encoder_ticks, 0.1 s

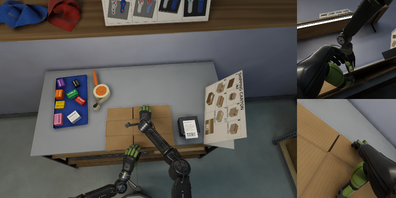R joints 68 14 -78 49 42 -53 48, 690 -129 7, 1 -1 -100, 100 -5 1, 96, tips 15 -37 106, 21 130 107, 4 132 107, -12 131 104, -31 125 83. L joints 32 18 -82 90 -83 -52 129, 480 -92 57, 75 -55 -38, -43 3 -90, 46, tips 15 -17 124, 21 -77 125, 4 -78 125, -12 -78 122, -28 -80 109. Torso joints 458. Base. Camera 244 -113 1237, 44 -5 -90, -9 -100 1
2825,2211,1164,2600,2527,1445,2591,96,15,-37,106,21,130,107,4,132,107,-12,131,104,-31,125,83,2409,2255,1113,3072,1100,1459,3521,46,15,-17,124,21,-77,125,4,-78,125,-12,-78,122,-28,-80,109,458,0,0,2048

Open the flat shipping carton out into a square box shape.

2815,2204,1162,2581,2539,1448,2579,96,16,-34,108,21,130,107,4,118,114,-12,131,104,-31,125,83,2418,2242,1109,3029,1071,1455,3563,36,15,-22,124,21,-72,125,4,-74,125,-12,-73,122,-28,-76,109,458,0,0,2048
